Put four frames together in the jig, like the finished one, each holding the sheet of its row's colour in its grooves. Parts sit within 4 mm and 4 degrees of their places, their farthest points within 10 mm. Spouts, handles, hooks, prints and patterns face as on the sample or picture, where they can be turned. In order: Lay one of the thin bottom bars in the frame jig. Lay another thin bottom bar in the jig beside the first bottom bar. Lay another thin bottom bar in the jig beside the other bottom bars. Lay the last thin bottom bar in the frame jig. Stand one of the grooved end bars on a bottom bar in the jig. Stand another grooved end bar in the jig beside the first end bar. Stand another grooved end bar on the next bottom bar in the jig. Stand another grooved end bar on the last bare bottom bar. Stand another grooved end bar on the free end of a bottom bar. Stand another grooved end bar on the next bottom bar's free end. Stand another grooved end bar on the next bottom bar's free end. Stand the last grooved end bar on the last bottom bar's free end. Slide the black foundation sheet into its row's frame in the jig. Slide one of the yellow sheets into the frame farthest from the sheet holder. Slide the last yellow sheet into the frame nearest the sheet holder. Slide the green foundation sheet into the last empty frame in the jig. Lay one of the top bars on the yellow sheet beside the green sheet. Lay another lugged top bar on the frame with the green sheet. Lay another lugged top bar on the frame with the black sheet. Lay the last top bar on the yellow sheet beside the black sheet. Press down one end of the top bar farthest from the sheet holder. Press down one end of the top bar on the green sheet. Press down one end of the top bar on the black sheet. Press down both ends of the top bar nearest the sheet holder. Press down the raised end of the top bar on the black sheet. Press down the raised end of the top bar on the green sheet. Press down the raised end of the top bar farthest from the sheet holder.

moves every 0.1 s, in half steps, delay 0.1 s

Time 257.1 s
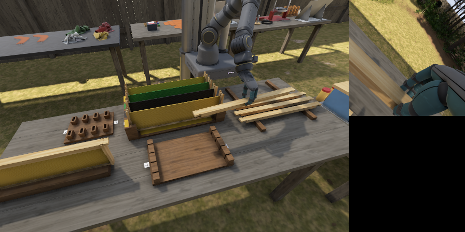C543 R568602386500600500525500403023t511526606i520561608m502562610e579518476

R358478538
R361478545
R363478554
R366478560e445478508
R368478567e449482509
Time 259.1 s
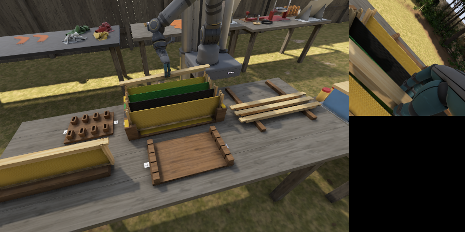C543 R484598438500600500525500403023t511526606i520561608m502562610e541510473

hold
hold
R500502500498504500500
R502506502496506501500
R502510502494510501500
R503512503494510501500
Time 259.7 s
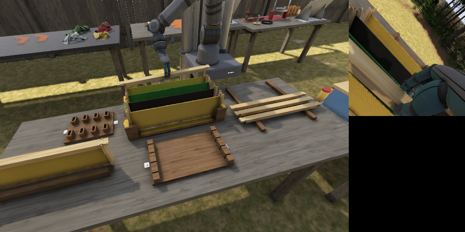C543 R484599439500600499523499403023t511526606i520561608m502562610e540510473

R503518503494508501500
R502526500
R500532500
R500532498
R500524498
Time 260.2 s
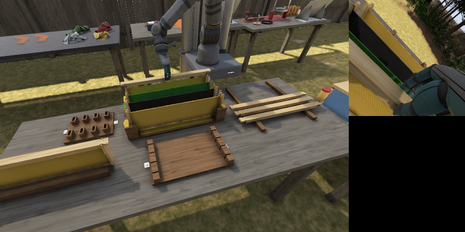C543 R485603439499600495519496402023t511526606i520561608m502562610e539511472

hold
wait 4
Rt499503499i500497499m500496499
Rt501500500i500499500m500499500
Rt500499500i500501500m500501500
R498496500t500499500i500502500m500502500
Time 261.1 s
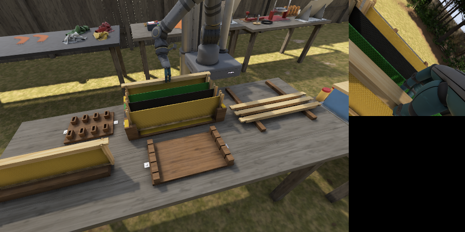C543 R485606439499600495519496402024t511525606i520561608m503562610e538512470

R500480500t500499500i500503500m500503500
R503460495t500498499i500503499m500503499
R520452465t501493499i499504499m501503498e527480545
R539456433t501490498i498505498m501504496
R561476401502498500500t501492499i498502499m501501497
